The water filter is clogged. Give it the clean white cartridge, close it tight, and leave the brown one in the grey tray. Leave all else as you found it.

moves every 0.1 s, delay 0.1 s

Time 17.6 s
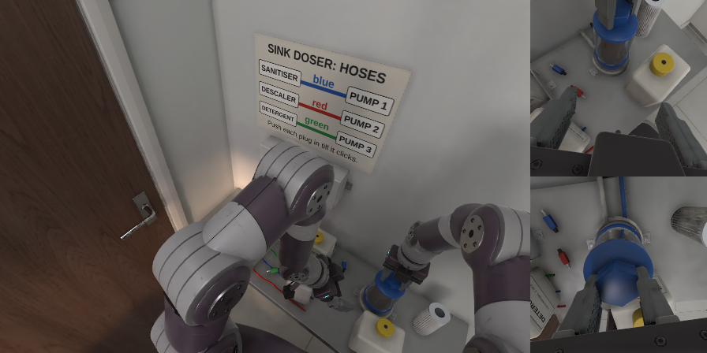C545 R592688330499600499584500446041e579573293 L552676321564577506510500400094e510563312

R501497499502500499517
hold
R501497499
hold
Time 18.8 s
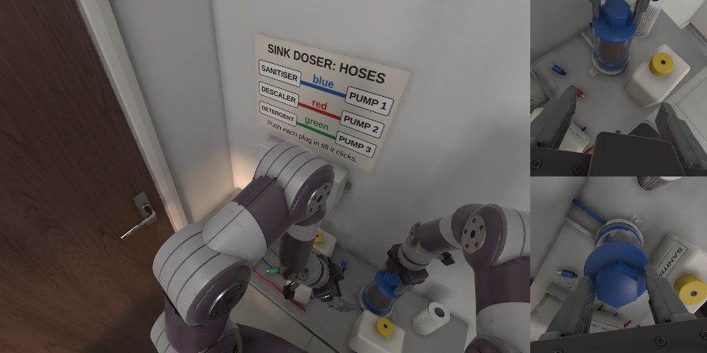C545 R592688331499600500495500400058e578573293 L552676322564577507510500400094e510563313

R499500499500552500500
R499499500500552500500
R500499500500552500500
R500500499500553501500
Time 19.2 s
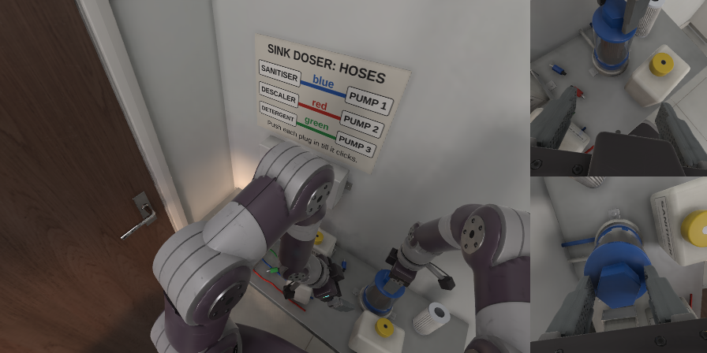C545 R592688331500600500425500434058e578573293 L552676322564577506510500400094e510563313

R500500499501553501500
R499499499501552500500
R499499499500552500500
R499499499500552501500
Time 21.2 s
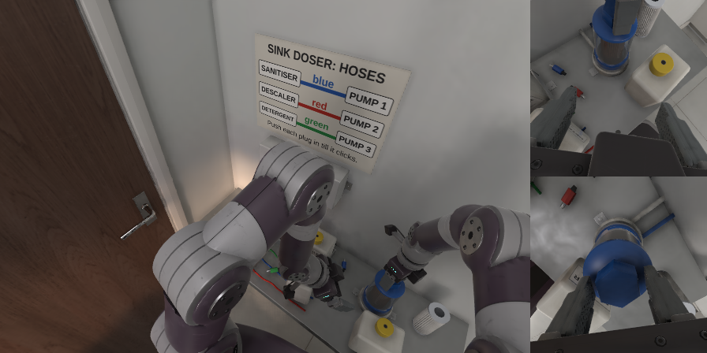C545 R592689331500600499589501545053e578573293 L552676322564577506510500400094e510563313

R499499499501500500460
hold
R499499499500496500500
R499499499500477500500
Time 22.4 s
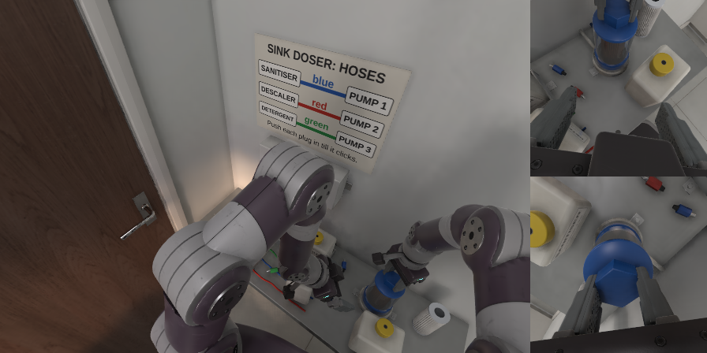C545 R592688331499600499457500590041e578573293 L552676321564577506510500400094e509563312

R499499497500448499500
R499499497501448499500
R499499496501447499500
R499499496501447499500
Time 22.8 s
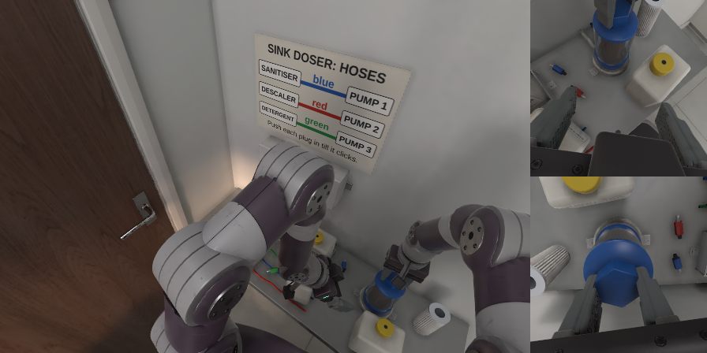C545 R592688331500600500405500532041e578573293 L552676321564577506510500400094e510563312

R500499496500448499500
R500499496500448499500
R500499496500448499500
R501499496500448498500
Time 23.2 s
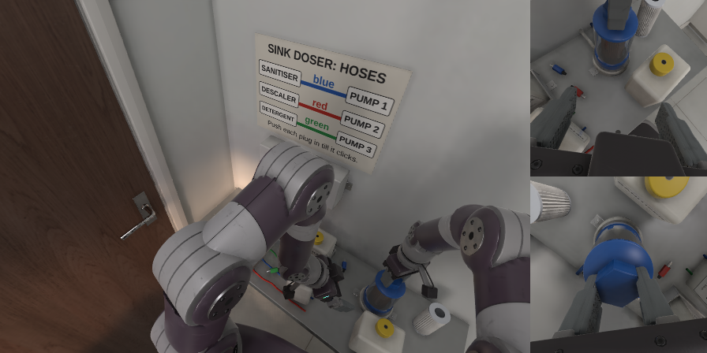C545 R592688331499600500411499454041e578573293 L552676321564577506510500400094e510563312

R501499496500448498500
R501499496501448498500
R502499497501447498500
R502498497501447498500
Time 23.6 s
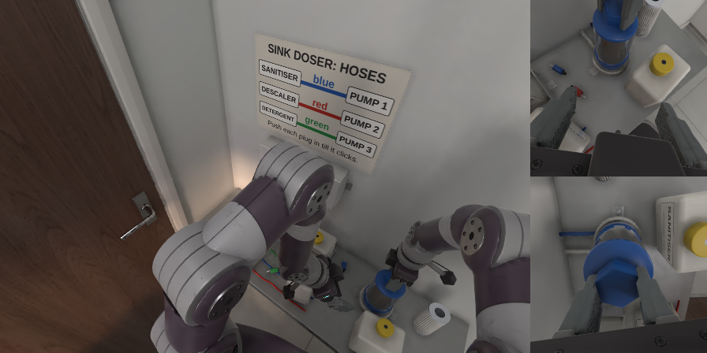C545 R592688331499600500472499404041e578573293 L552676321564577506510500400094e510563312

R502498497501448498500
R502497498501448498500
R502497498501448498500
R502496498502448499500
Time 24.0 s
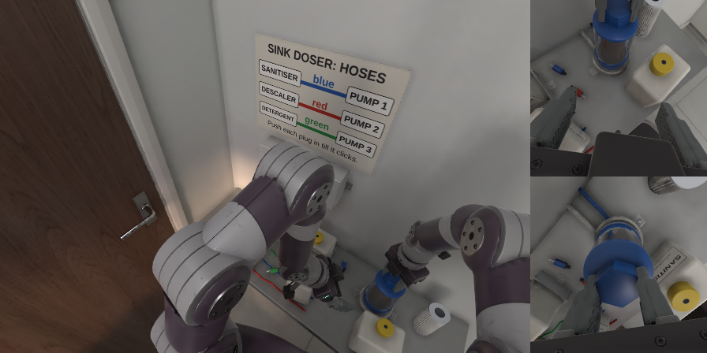C545 R591688330499600499550500413041e578573293 L552676321564577506510500400094e510563312

R502496499502452499500
R502496499502470499500
hold
R501496499
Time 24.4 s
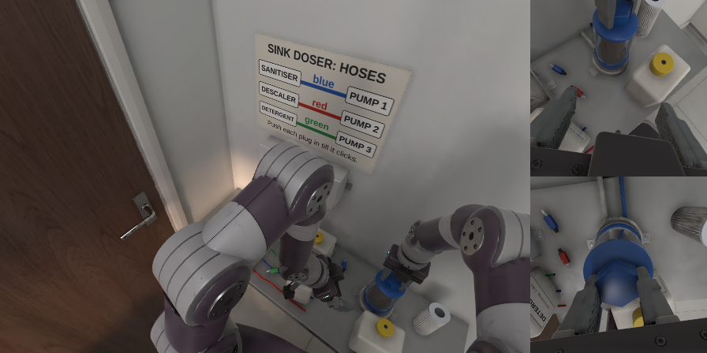C545 R592688330499600498584500445041e578573293 L552676321564577506510500400094e510563312

R501496499502500499500
hold
R501496499502500499517
hold
hold
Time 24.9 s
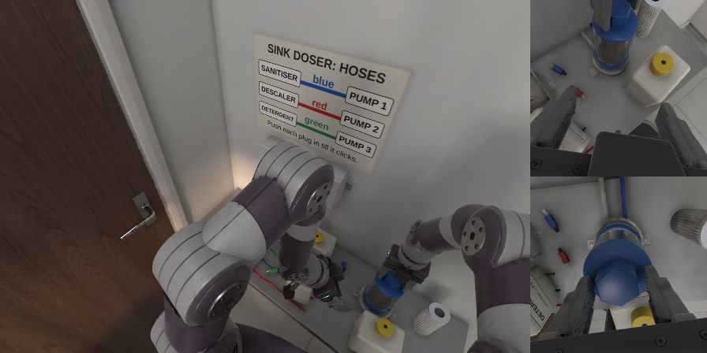C545 R592687331499600500584500446058e578572292 L552676322564577507510500400094e510563313

hold
R500500501500504500500
R500500500500523500500
R499499499500542500500
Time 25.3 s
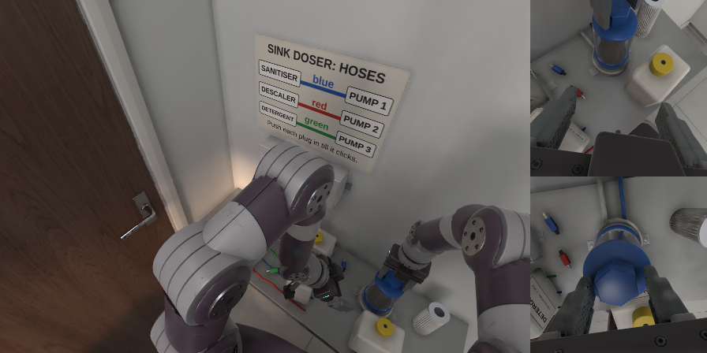C545 R592687331500600500575500434058e578573292 L552676322564577506510500400094e510563313

R499499499501551500500
R499499499501552500500
R500499499500552501500
R500499499500552501500
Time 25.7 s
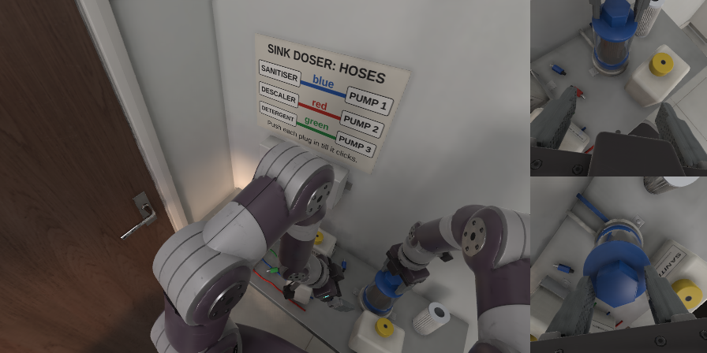C545 R592687331500600500505501400058e578573293 L552676322564577507510500400094e510563313

R500499500500553500500
R499499499500552500500
R499500499500552500500
R499500499500552500500
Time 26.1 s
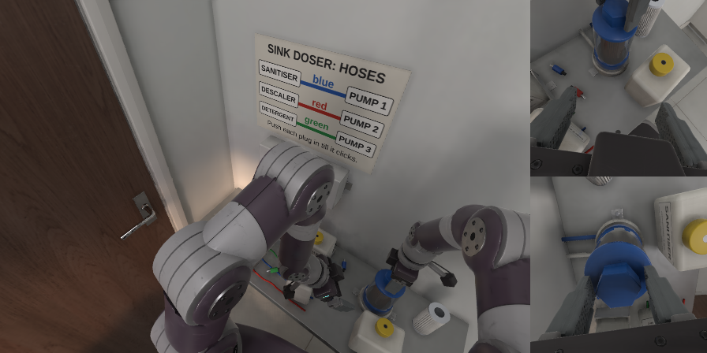C545 R592687331500600500432500427058e578573293 L552676322564577506510500400094e510563313

R499499499500552501500
R500499499501553501500
R500499499501553500500
R499499499500552500500
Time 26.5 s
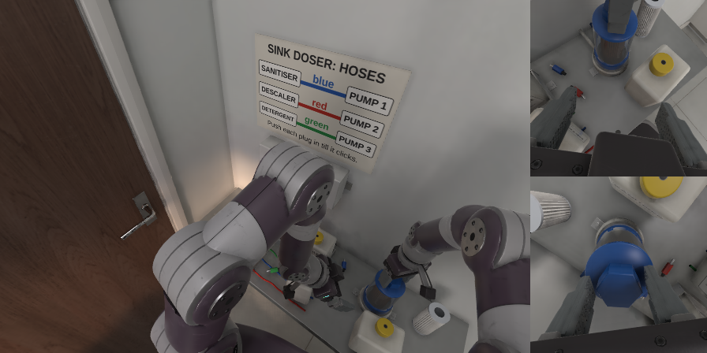C545 R592687331501600500400501499058e578573292 L552676322564577506510500400094e510563313

R499499499500552501500
R500500499500552501500
R500500499500552500500
R499500499500552500500
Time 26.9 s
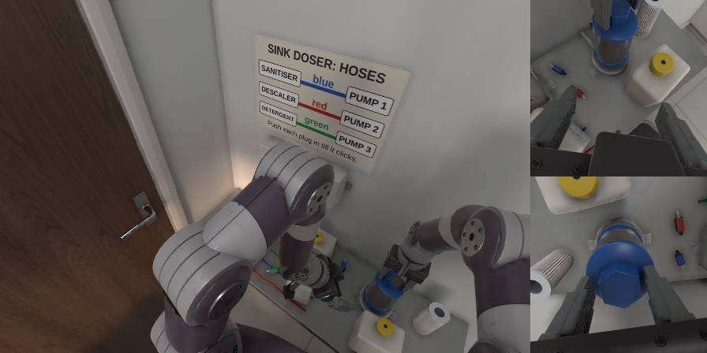C545 R592688331501600499430501571058e578573293 L552676322564577506510500400094e510563313

R499499499501552501500
R499499499501552501500
R499499499500553500500
R499500499500552500500
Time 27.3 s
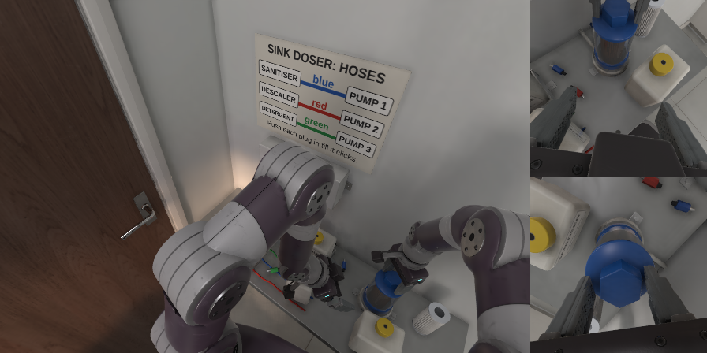C545 R592688331500600499503501600058e578573293 L552676322564577507510500400094e510563313

R499500500501552500500
R500499500501552500500
R500499499500552501500
R499499499500549501500
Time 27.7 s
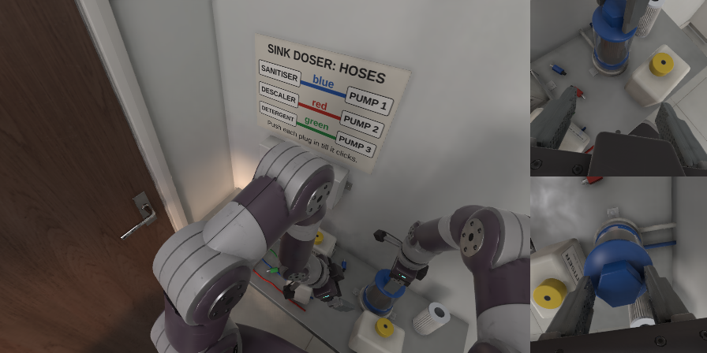C545 R592688331499600499574501567058e578573293 L552676322564577506510500400094e510563313

R499499499500530500500
R500499499500510499500
hold
R499499499501500500460
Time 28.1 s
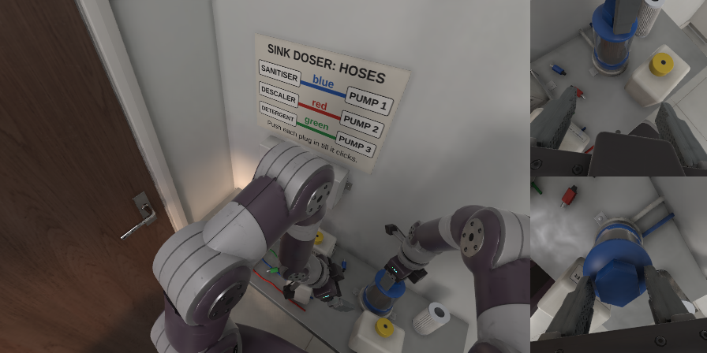C545 R592688331500600499589500545058e578573293 L552676322564577506510500400094e510563313

R499499499501499500460
R499499499500499500460
hold
R499499499500497500500
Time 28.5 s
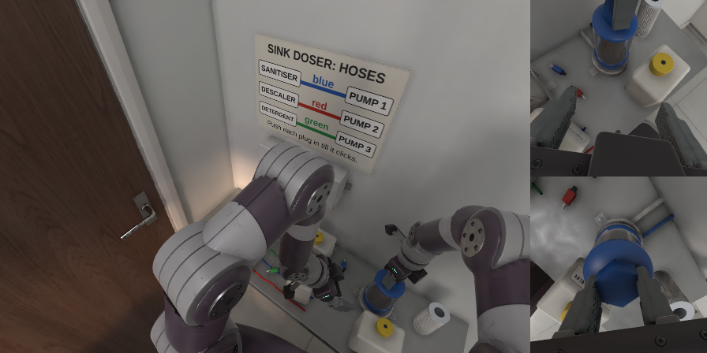C545 R592688331500600500589500545041e578573293 L552676322564577506510500400094e510563313

R499499499500478500500
R499499499500458500500
R499499499499451499500
R499499499499450499500
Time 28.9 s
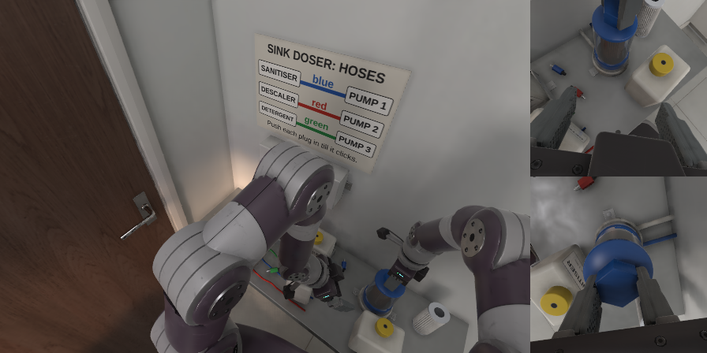C545 R592688331499600500555500584041e578573292 L552676322564577506510500400094e509563313

R499499499500449499500
R499499498500449499500
R498499498500449499500
R498499498500449499500
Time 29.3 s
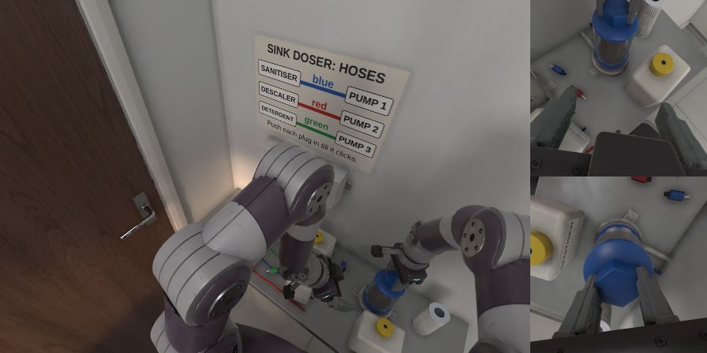C545 R592688331499600500479500598041e578573292 L552676321564577506510500400094e509563312

R498499497500449498500
R499499497500449498500
R499499497500449499500
R499499496500449499500
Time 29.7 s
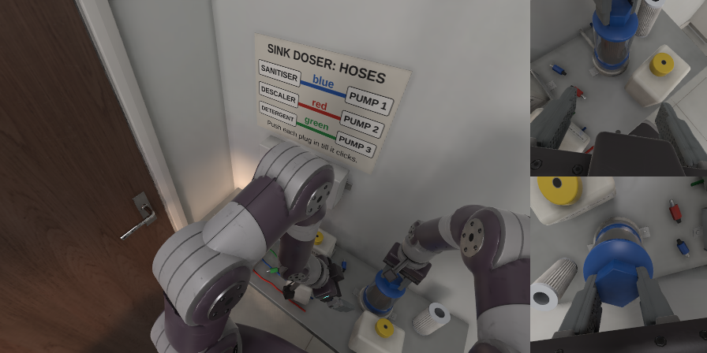C545 R592688331500600500416500555041e578573292 L552676321564577506510500400094e510563312

R499499496500449499500
R500499496500449499500
R500499496500449499500
R500499496500449499500
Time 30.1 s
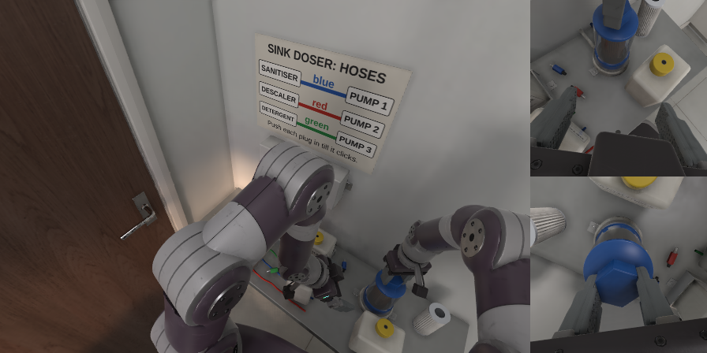C545 R592688331499600500402499479041e578573292 L552676321564577506510500400094e510563312

R501499496500449499500
R501498496500449498500
R501498496500450498500
R502497496501450498500
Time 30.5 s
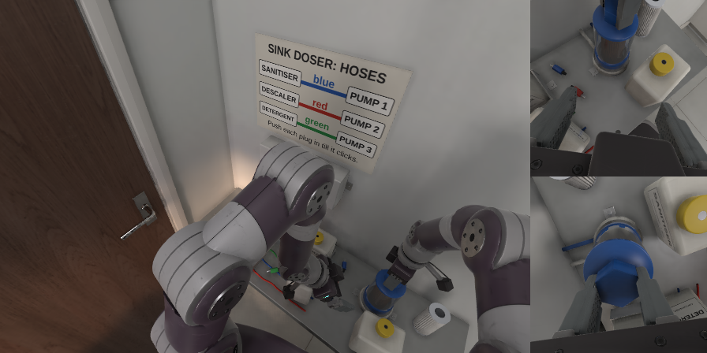C545 R592687331499600500445499416041e578573292 L552676321564577506510500400094e510563312

R502497497501449498500
R502496497501452498500
R502496497501471498500
hold
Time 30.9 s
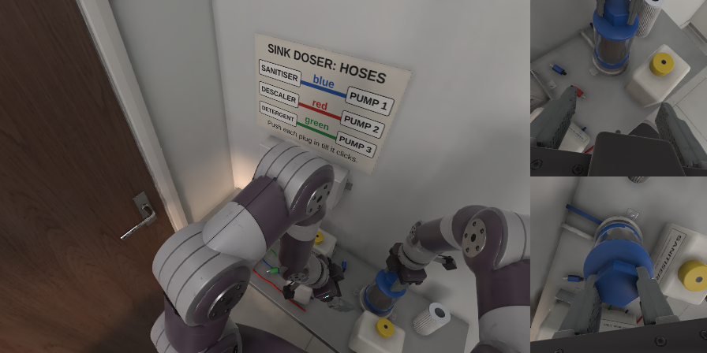C545 R592687331499600501506501400041e578572292 L552676322564577507510500400094e510563313

R501499500500499499500
hold
hold
R500498499500490498500
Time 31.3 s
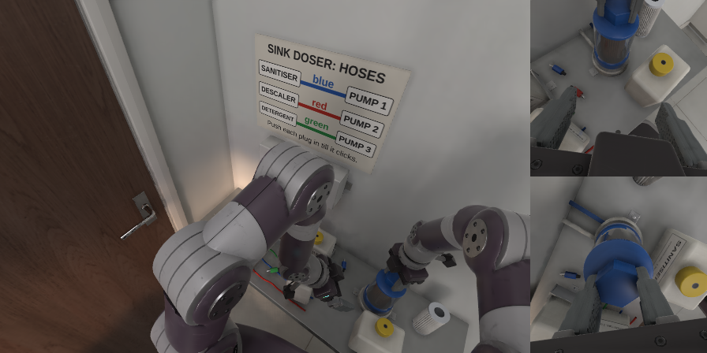C545 R592687331499600500507500400041e578573292 L552676322564577506510500400094e510563313

R500497499500481498500
R501497499500478499500
R500498499500477500500
R500498499500477499500
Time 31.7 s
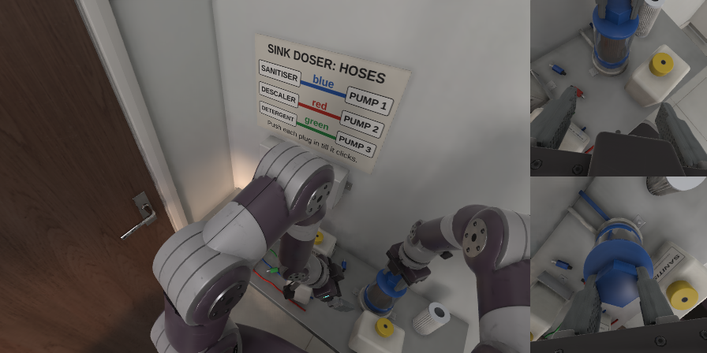C545 R592686331499600500539500408041e578572292 L552676322564577506510500400094e510563313

R500498499500479499500
R500498499501488499500
hold
R500498500500500500500
